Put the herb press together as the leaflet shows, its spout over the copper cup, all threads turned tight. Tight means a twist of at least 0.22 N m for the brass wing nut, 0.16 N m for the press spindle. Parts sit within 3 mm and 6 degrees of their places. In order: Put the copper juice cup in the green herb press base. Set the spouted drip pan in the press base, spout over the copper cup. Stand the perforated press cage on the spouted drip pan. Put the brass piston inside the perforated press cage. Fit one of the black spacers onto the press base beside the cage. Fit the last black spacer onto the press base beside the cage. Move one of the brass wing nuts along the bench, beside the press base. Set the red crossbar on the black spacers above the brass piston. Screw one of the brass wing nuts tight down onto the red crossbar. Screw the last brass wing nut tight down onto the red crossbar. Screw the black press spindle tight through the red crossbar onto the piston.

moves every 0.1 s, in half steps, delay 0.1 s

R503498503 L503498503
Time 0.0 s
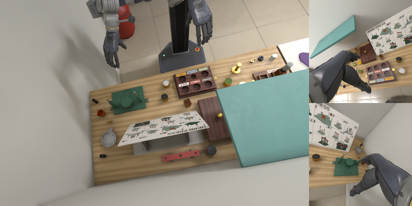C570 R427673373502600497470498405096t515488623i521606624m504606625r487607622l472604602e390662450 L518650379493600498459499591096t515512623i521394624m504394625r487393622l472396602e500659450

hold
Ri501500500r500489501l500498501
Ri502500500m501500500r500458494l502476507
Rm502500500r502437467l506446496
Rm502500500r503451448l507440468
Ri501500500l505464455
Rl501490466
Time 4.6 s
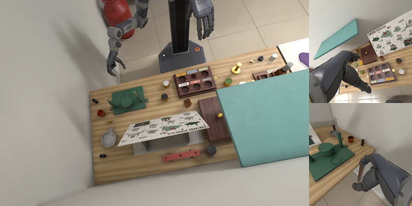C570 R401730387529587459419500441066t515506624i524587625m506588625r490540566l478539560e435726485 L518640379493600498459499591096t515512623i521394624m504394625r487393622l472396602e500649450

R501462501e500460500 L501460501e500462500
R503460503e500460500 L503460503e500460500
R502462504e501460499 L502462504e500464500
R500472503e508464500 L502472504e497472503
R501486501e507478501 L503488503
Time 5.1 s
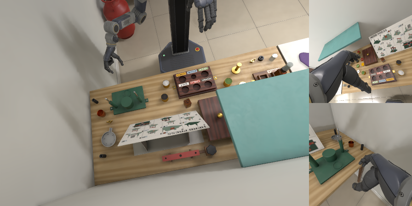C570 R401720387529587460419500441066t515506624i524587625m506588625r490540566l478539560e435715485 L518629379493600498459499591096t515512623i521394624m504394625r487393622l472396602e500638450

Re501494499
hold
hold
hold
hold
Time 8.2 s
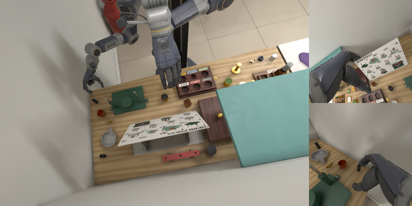C570 R371718350522587455410500457066t515506624i524587625m506588625r490540566l478539560e424713442 L485628321493600500476499597096t515512623i521394624m504394625r487393622l472396602e483642387

hold
hold
hold
hold
hold
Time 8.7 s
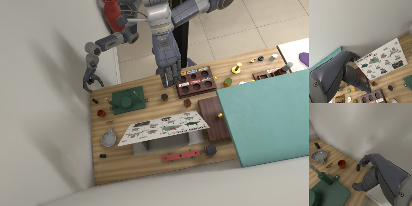C570 R371718351522587455410500457066t515506624i524587625m506588625r490540566l478539560e424713442 L485628322493600499476499597096t515512623i521394624m504394625r487393622l472396602e483642387

hold
hold
hold
R499512465e487500478
R496524427e475498456
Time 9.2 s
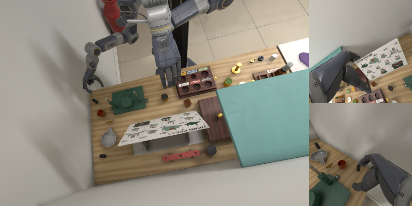C570 R371718350522587455410500457066t515506624i524587625m506588625r490540566l478539560e423713440 L485628323493600499476499597096t515512623i521394624m504394625r487393622l472396602e483642387

R496530411
R495530410
R496524421
R498518436
R499512456
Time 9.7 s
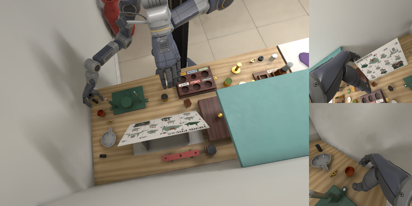C570 R370727327522587455410501456066t515506624i524587625m506588625r490540566l478539560e411709429 L485628322493600499476499597096t515512623i521394624m504394625r487393622l472396602e483642387

R500508476
R501502487
R503500494
hold
R501498501
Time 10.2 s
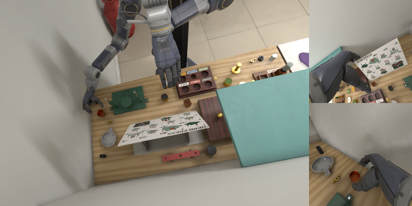C570 R369728321522587455410500457066t515506624i524587625m506588625r490540566l478539560e410708426 L485628322493600499476499597096t515512623i521394624m504394625r487393622l472396602e483642387

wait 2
R505522494
R508546488
R509552487e505504497
R507544490e503502497
R504530496e503502497
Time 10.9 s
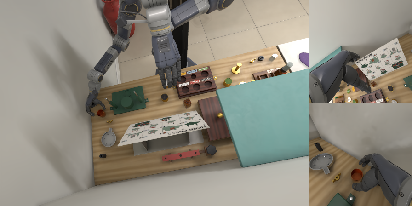C570 R371738318522587455410500456066t515506624i524587625m506588625r490540566l478539560e411709426 L485628322493600499476499597096t515512623i521394624m504394625r487393622l472396602e483642387

R504518498
R504510498
hold
R501500501
hold
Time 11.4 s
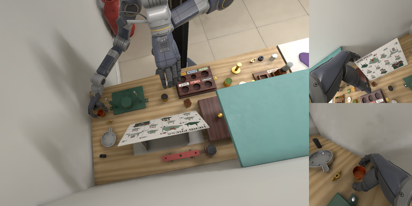C570 R371742317522587455410500456066t515506624i524587625m506588625r490540566l478539560e412709425 L485628322493600499476499597096t515512623i521394624m504394625r487393622l472396602e483642387

hold
hold
Rt500505500i500495500m500495500
hold
Rt500505500i500495500m500495500
Rt500504500i500495500m500495500
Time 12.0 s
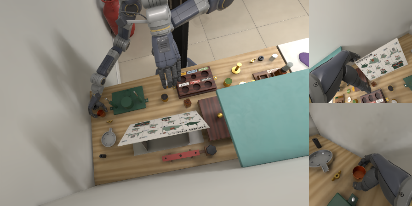C570 R371742317522587455410500456057t515511624i524582625m506583625r490540566l478539560e412709425 L485628322493600499476499597096t515512623i521394624m504394625r487393622l472396602e483642387

Rt500504500i500495500m500495500
Rt500504500i500495500m500495500
Rt500504500i500495500m500495500
Rt500504500i500495500m500495500
Rt500504500i500495500m500495500
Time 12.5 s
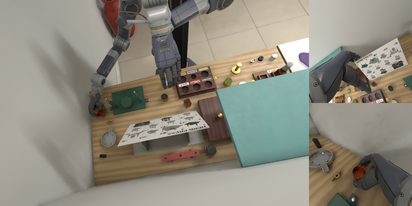C570 R371742317522587455410500456044t515516624i524575625m506576625r490540566l478539560e412709425 L485628322493600499476499597096t515512623i521394624m504394625r487393622l472396602e483642387

Rt500499500i500495500m500495500
Rt500507499i500497499m500497499l500500499
Rt501516497i499495499m500495498r500500497l501500497
Rt502523495i499493498m500493497
Ri499492498m500492497r500500497l501501497
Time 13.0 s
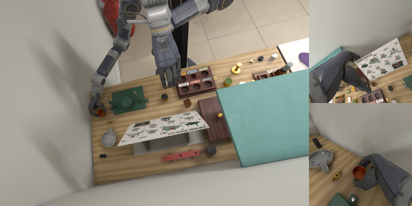C570 R371742317522587455410500456040t515518624i524573625m506573625r490540564l479539558e412709425 L485628322493600499476499597096t515512623i521394624m504394625r487393622l472396602e483642387

Rt501521496i499489498m500489497r500500497l501501497
Rt501520496r500500497
Rr500500497l500500498
hold
Rr500501497l500500498
R503484503
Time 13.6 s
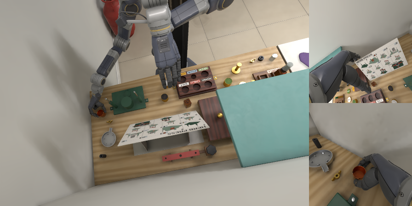C570 R371742317522587455410500456039t515518624i524572625m506573625r490540559l479540553e412709425 L485628322493600499476499597096t515512623i521394624m504394625r487393622l472396602e483642387

R503458503
R507442519500502500500r500501499l500501499
R516444552500504500500
R524452575500506500500
R530458586500506500500r499501499l500501499e567524539
